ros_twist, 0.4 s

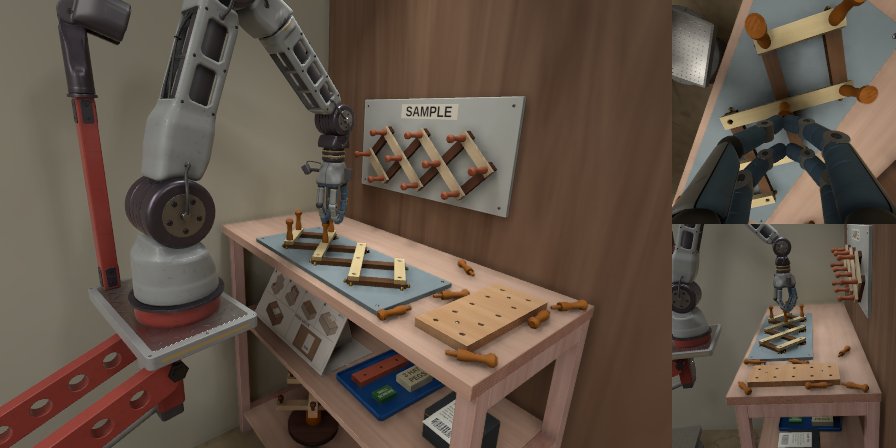R 714 -4 107, 0 1 -100, 93 36 0, 0, tips 19 -6 147, 18 5 146, -18 8 147, -18 -4 147. Base. Camera 18 -700 371, 69 67 -28, 70 -71 2

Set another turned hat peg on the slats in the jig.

twist: {linear: {x: -0.026, y: -0.074, z: 0.026}, angular: {x: 0.09, y: 0.06, z: -0.46}}
gripper: {position: 0.022}
thumb: {thumb_x: 0.000, thumb_y: -0.037, thumb_z: 0.004}
index: {index_x: 0.000, index_y: 0.041, index_z: 0.006}
middle: {middle_x: 0.000, middle_y: 0.034, middle_z: 0.005}
ring: {ring_x: 0.000, ring_y: -0.043, ring_z: 0.005}
cmd_vel: {linear: {x: 0.000, y: 0.000}, angular: {z: 0.000}}
